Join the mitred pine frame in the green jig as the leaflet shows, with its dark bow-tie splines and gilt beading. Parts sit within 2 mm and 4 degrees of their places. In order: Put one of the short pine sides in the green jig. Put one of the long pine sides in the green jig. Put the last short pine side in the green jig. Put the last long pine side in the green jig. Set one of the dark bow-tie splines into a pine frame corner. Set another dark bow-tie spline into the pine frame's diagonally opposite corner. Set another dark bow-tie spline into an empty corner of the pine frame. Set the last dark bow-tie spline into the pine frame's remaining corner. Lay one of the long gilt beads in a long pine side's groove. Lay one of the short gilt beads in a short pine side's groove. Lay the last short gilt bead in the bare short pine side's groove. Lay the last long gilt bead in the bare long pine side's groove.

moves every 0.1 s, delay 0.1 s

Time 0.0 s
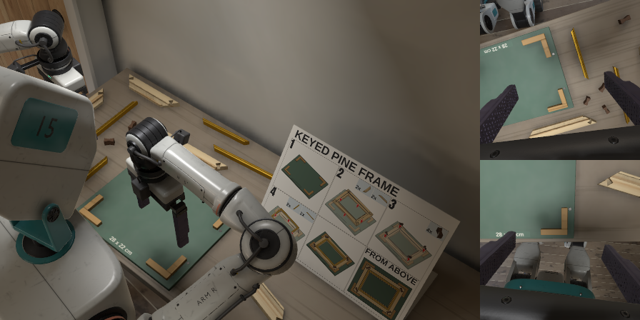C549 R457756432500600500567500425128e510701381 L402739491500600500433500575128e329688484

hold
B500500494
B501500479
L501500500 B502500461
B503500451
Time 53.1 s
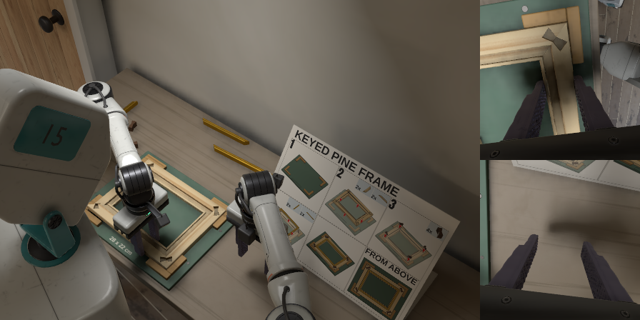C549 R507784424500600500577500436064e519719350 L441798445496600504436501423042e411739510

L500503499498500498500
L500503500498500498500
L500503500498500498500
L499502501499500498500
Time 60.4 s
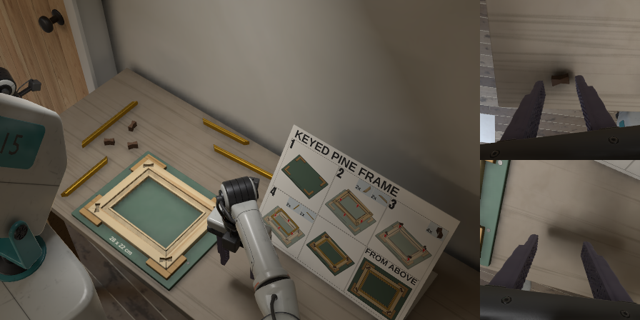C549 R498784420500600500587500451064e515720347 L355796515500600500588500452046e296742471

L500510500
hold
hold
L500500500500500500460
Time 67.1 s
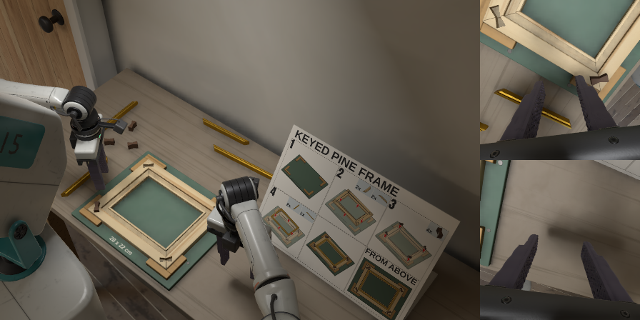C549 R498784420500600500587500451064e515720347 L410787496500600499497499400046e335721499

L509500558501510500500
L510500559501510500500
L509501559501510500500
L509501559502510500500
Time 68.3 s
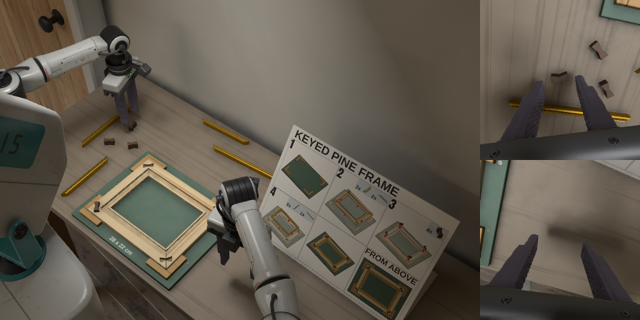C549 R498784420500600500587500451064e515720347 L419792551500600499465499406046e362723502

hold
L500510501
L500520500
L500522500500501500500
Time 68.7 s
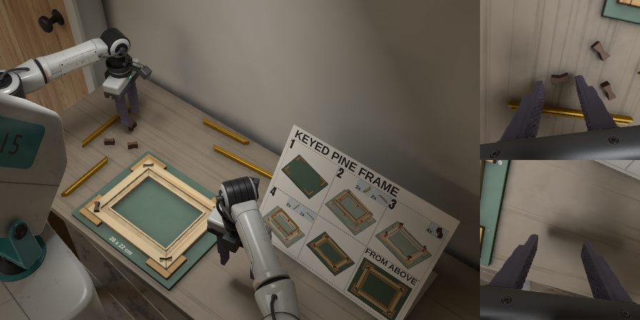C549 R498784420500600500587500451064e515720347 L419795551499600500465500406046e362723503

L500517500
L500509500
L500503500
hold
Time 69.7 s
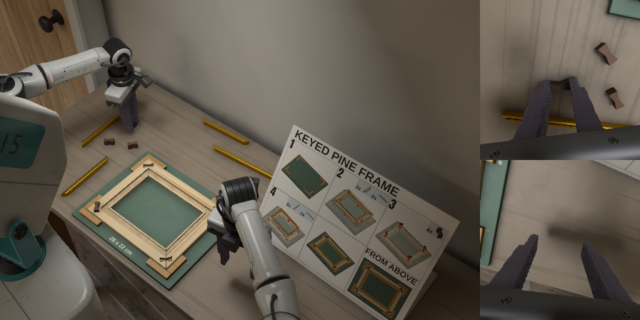C549 R498784420500600500587500451064e515720347 L419801551500600500464500407027e362726503

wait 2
L500489499
L502477497500499500500e500487499
L511469487500498500500
L521467475500496500500
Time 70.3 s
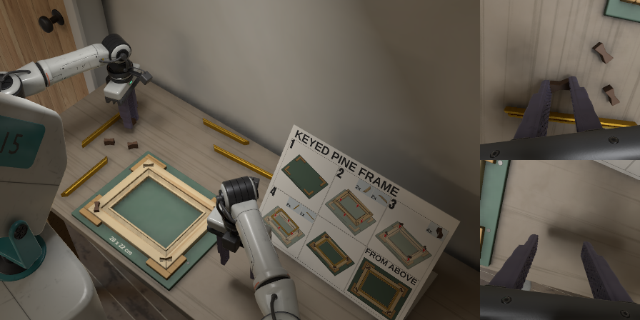C549 R498784420500600500587500451064e515720347 L420794550500600500466500406027e362722502

L529475464500494501500
L534486456499493500500
L537495453499493500500
L537498453500492500500
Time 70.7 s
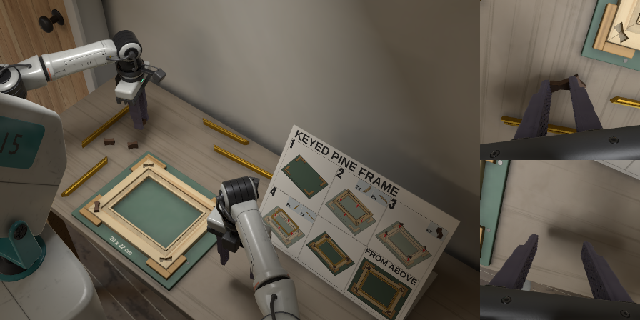C549 R498784420500600500587500451064e515720347 L433785533500600500474500403027e366718501

L538499453500492500500e523492495
L538500453499493499500e526493494
L538500452499492499500e529494492
L537501452499492500500
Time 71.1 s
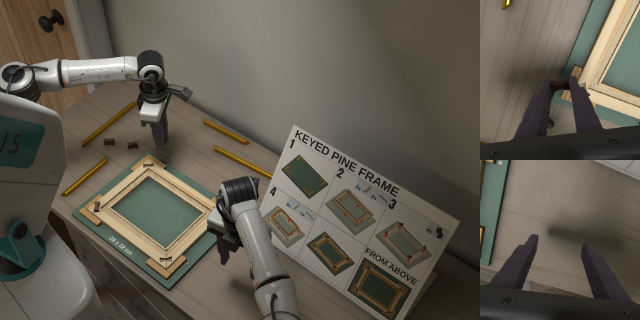C549 R498784420500600500587500451064e515720347 L450785511499600500486500401027e378715498

L537500453500493500500
L537500453500493499500
L538501453500492499500
L538502454499492500500
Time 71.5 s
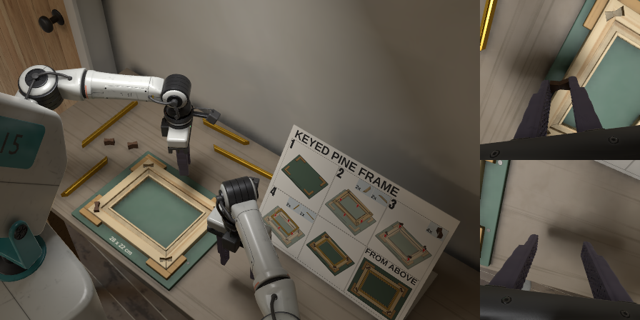C549 R498784420500600500587500451064e515720347 L467785490500600500498500400027e394714492

L535505456499493500500
L531509460500494499500
L521515474500496499500
L511518488500498499500
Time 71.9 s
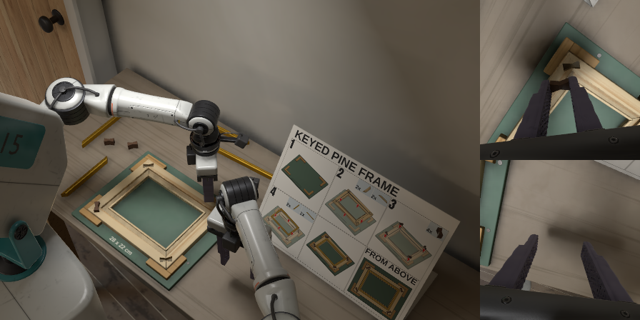C549 R498784420500600500587500451064e515720347 L481788471499600500508500400027e408716482

L504512496
hold
hold
hold
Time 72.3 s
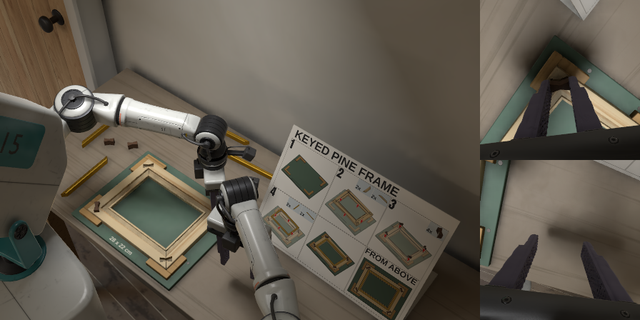C549 R498784420500600500587500451064e515720347 L483792469500600500509500400027e409717482

L500501501
L500503501
L500504501
L500504500
L499504500
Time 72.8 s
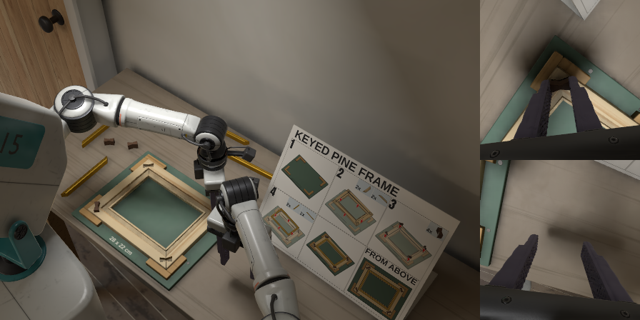C549 R498784420500600500587500451064e515720347 L483793470500600500509500400027e409718482

L499504500
L500504500
L500504500
L500504500
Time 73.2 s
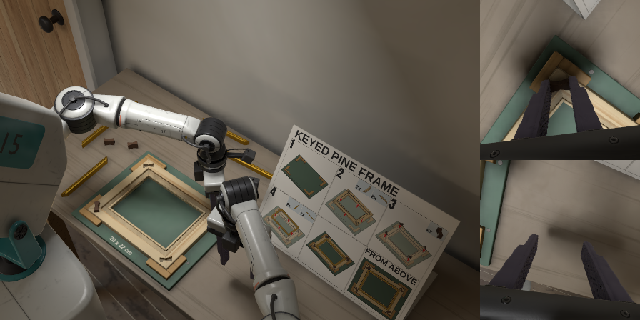C549 R498784420500600500587500451064e515720347 L483795470500600500509500400027e409719482

L500503500
L500502500
hold
hold
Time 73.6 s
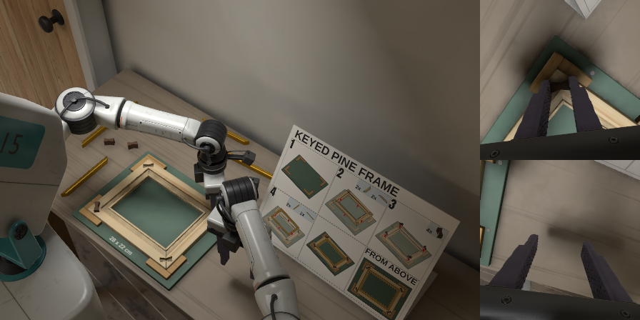C549 R498784420500600500587500451064e515720347 L483796470500600500509500400027e409719482

L500500500500500499519
hold
L500500500500500500500
hold
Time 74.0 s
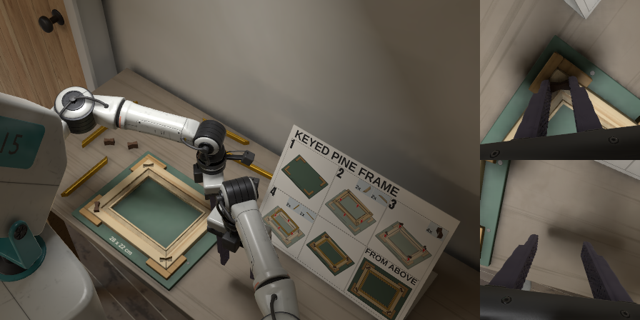C549 R498784420500600500587500451064e515720347 L483796470501600500509500400045e409719483

hold
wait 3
L500490500
L497481503500497500500
L485481515500488500500e484484509
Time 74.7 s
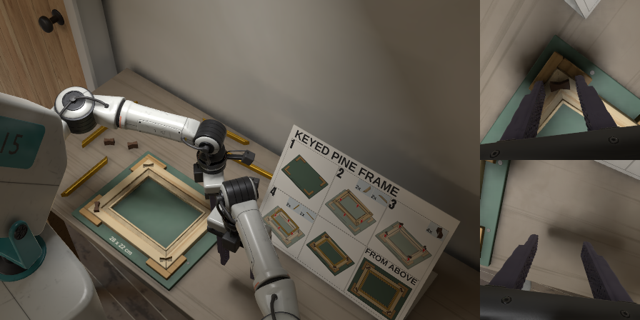C549 R498784420500600500587500451064e515720347 L483793470501600500510500400046e408717483

L472486528500479500500e472485518
L464491536500473500500
L461496539500469501500
L460498540500468501500
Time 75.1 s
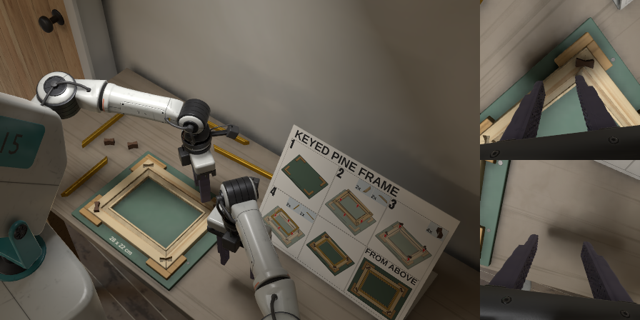C549 R498784420500600500587500451064e515720347 L470788483501600500543500410046e393712492

L460499540500469501500
L460500540500469500500
L460500539500469500500
L460500539499469501500
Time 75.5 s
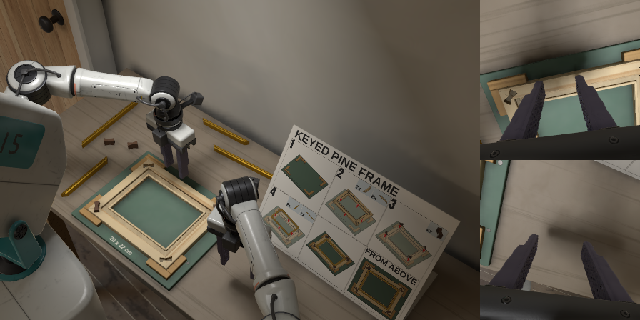C549 R498784420500600500587500451064e515720347 L452787501501600500580500441046e375712499

L461500539499469501500e468499505
L461501540500469501500
L461501540500469501500
L462502538500471500500
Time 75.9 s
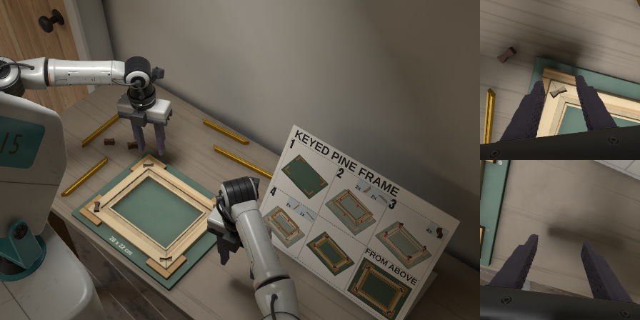C549 R498784420500600500587500451064e515720347 L435787519500600499599500485046e360713501

L467504533501474500500
L478508522501482501500
L488511512500491501500
L495509505
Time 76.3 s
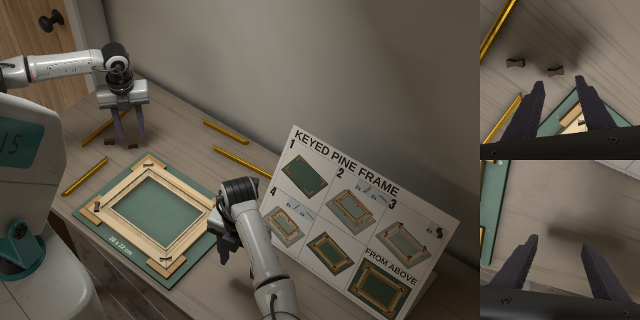C549 R498784420500600500587500451064e515720347 L422790531500600500598500519046e353716501

hold
L500500500501500500500
hold
hold
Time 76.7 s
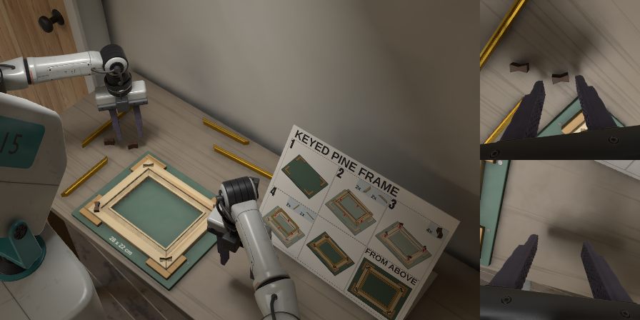C549 R498784420500600500587500451064e515720347 L421792532500600500598500520046e353716501

L501509500
L501519500
L500521500
L500518500
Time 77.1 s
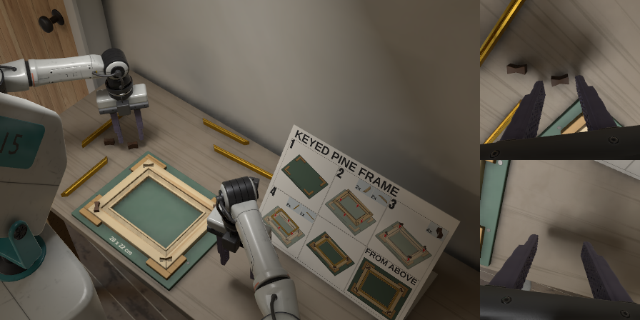C549 R498784420500600500587500451064e515720347 L422797532500600500598500520046e354718502

L500510500
hold
hold
L501499500500500500460
L501500500500500500460
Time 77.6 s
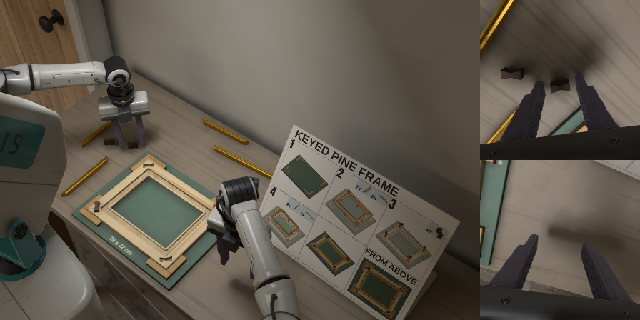C549 R498784420500600500587500451064e515720347 L422801532500600500598500520046e354719502

L500500500500500500460
hold
L500500500500500500473
hold
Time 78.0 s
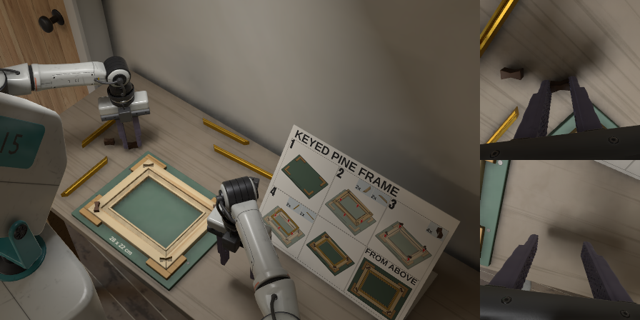C549 R498784420500600500587500451064e515720347 L422801532500600500598500520027e354719502

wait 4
L500488499
L502475496e500488498
L511470482500502500500e503484497
L520473467500505500500e508485497
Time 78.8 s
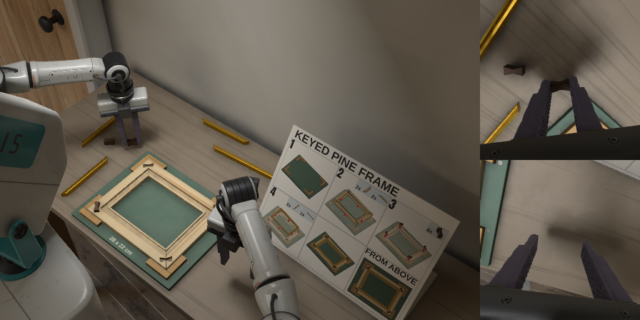C549 R498784420500600500587500451064e515720347 L423793530500600500598500520027e354715501

L527484457500507500500
L528497454499506500500
L521508466499504500500
L512514481499503500500
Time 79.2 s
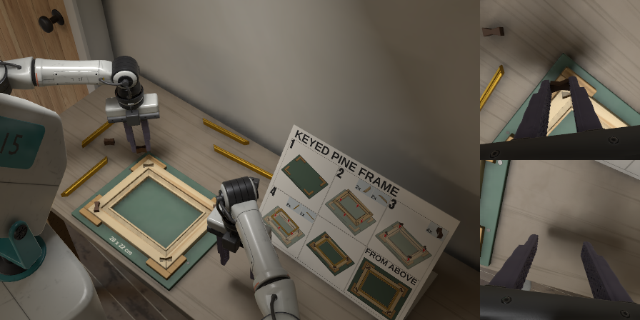C549 R498784420500600500587500451064e515720347 L434788511500600500599500511027e361712500

L505510492
hold
hold
L500503501
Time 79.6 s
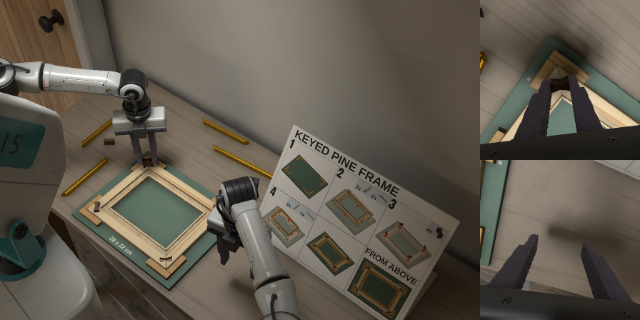C549 R498784420500600500587500451064e515720347 L436792508500600500600500509027e362713501

L500505501501500500500
L500505500
L500504499
L500503500
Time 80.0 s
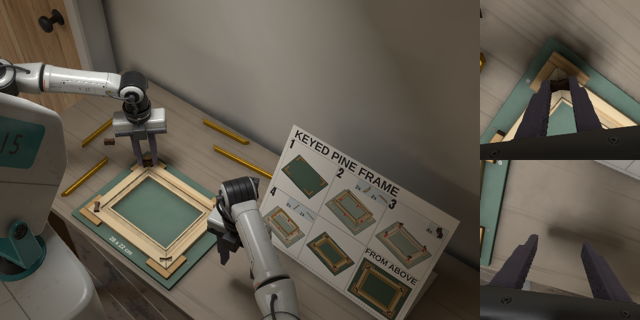C549 R498784420500600500587500451064e515720347 L436794508500600501600500509027e362713501

L500503500
L500504500
L500506500
L500507500
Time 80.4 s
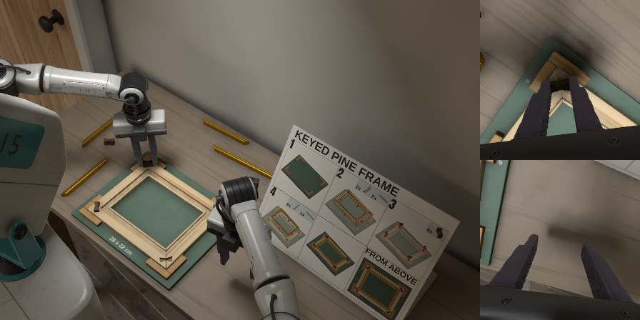C549 R498784420500600500587500451064e515720347 L436795508500600501600500509027e362714501

L500504500
hold
hold
hold
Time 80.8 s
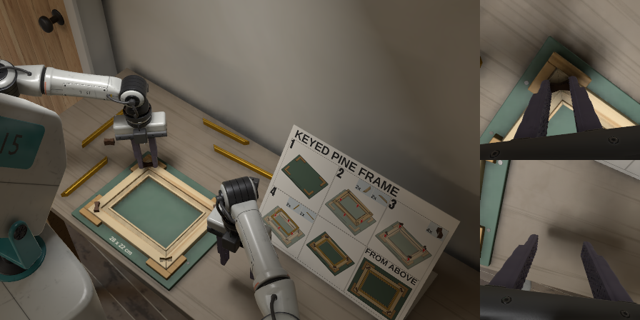C549 R498784420500600500587500451064e515720347 L436796508500600501600500509027e362714501

L500502500500500500519
hold
hold
hold
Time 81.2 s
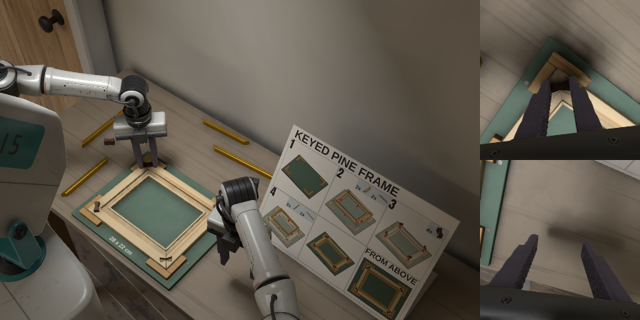C549 R498784420500600500587500451064e515720347 L436796508500600501600500509027e362714501

hold
hold
hold
hold
L498490501
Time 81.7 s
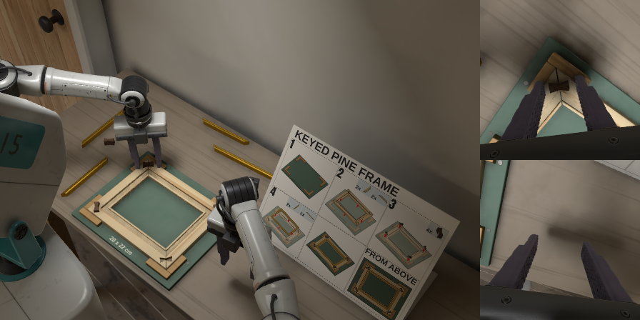C549 R498784420500600500587500451064e515720347 L436796508500600501600500509046e362714501

L495479504
L482478516500502500500
L467485528500503500500e471498499
L458492536499503500500e465501498
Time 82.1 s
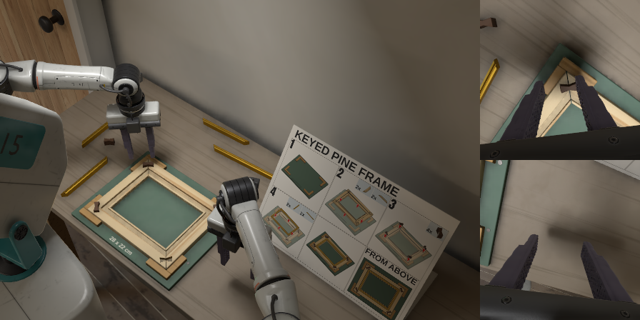C549 R498784420500600500587500451064e515720347 L430789513500600501600500507046e358713501

L455497538499503500500
L456501538500504500500
L459503535500503501500
L471508524500502501500
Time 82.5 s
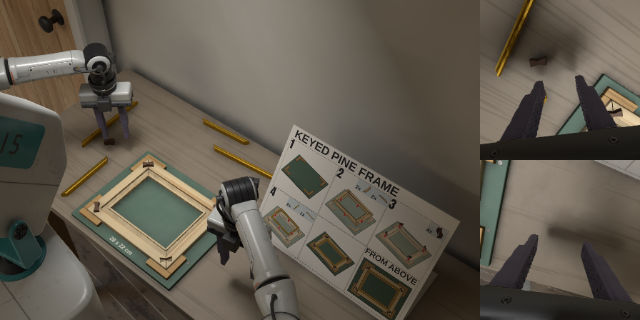C549 R498784420500600500587500451064e515720347 L408788532500600499600500502046e341717500

L485512513
L494509505
hold
hold
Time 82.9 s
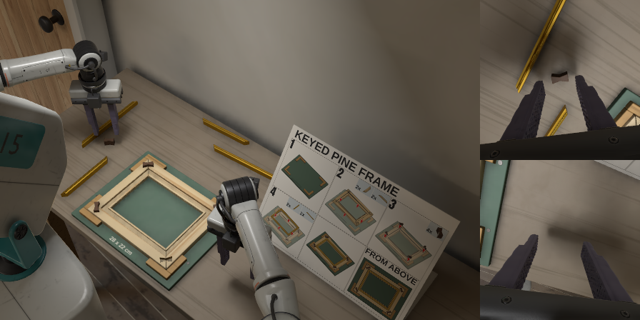C549 R498784420500600500587500451064e515720347 L404792535500600499600500501046e339718499

hold
L500510500
L500519500
L500521500
L500518500
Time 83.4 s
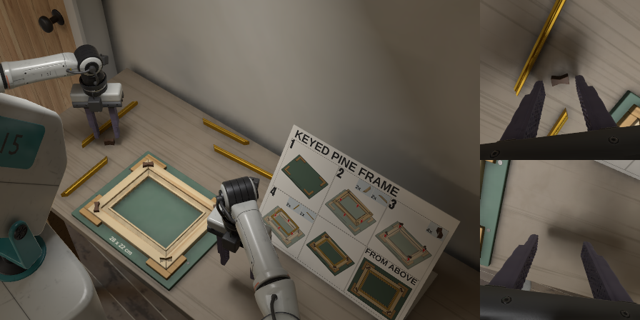C549 R498784420500600500587500451064e515720347 L404797535500600499600500501046e339720500

L500510500
L500503500
hold
L500500500500500500460
L500500500500500500460
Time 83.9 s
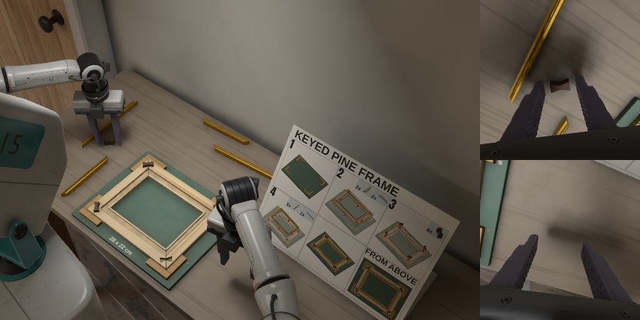C549 R498784420500600500587500451064e515720347 L404801535500600499600500501046e339721500

L500500500500500500460
hold
L500500500500500500460
L500500500500500500490
L500500500500500500490
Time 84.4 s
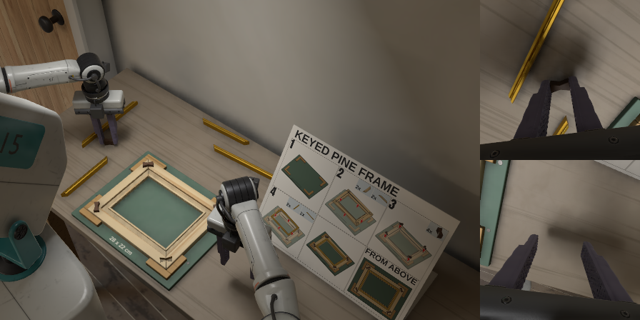C549 R498784420500600500587500451064e515720347 L404801535500600500600500501027e339721500

L500500500500500500490
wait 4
L500489499
L501478497
L507470486500499500500e497488497
L513468473e500485497
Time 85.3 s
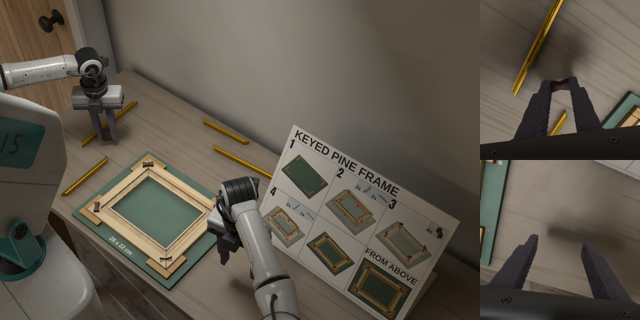C549 R498784420500600500587500451064e515720347 L406792533500600500600500502027e338718499

L519475461500499500500
L524486452
L526493449499499500500
L526497448499499500500
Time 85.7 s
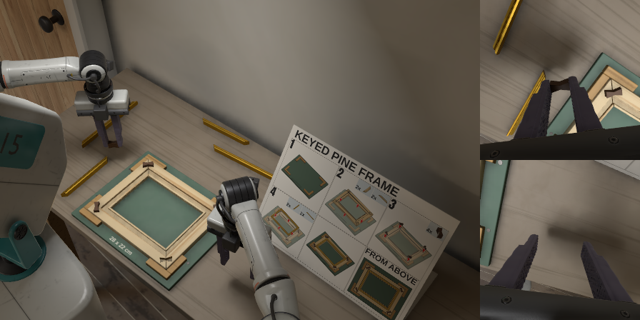C549 R498784420500600500587500451064e515720347 L415784513500600501600500503027e341714499

L526500447499499500500e522488501
L526501447499499500500e526485500
L526500447499498500500
L526500448
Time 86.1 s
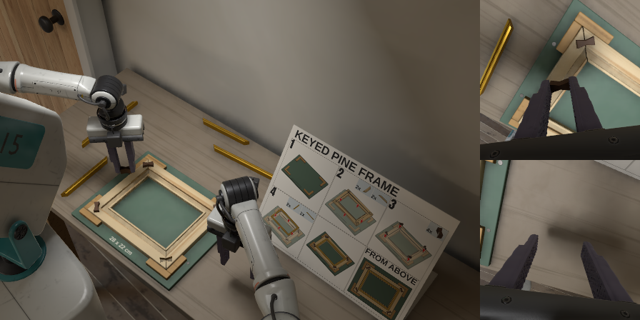C549 R498784420500600500587500451064e515720347 L427784489500600501600500505027e353708499

L526500448
L526500448499499499500
L526500447
L526500447499499500500e545487486
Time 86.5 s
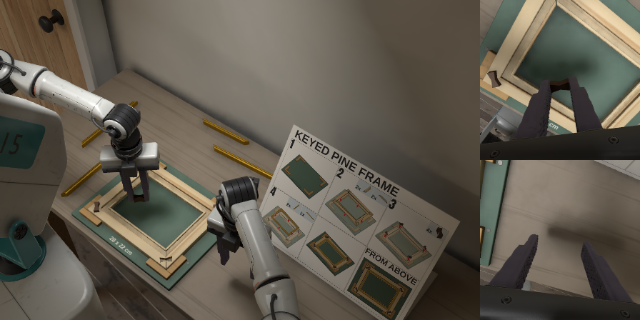C549 R498784420500600500587500451064e515720347 L437785468500600500600500506027e366705498

L526501448499498500500
L526502449
L525505451500499499500
L522509456
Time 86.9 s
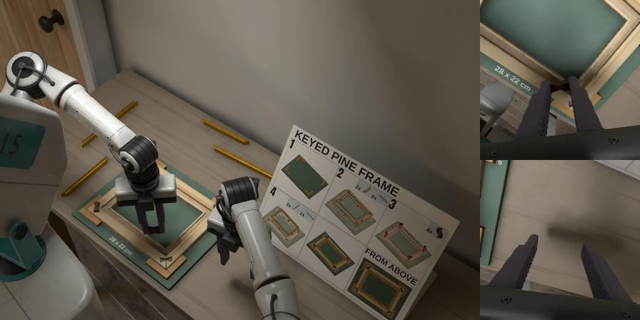C549 R498784420500600500587500451064e515720347 L449786442500600500600500509027e392699487

L514515471
L507517487
L503511497499499499500
L500504500
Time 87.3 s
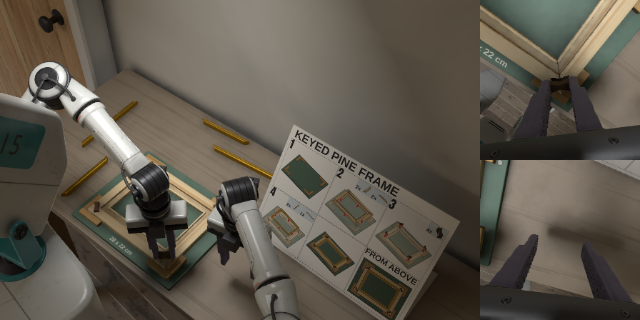C549 R498784420500600500587500451064e515720347 L454792434500600500600500509027e401702483

hold
hold
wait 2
L500502500
L501504500
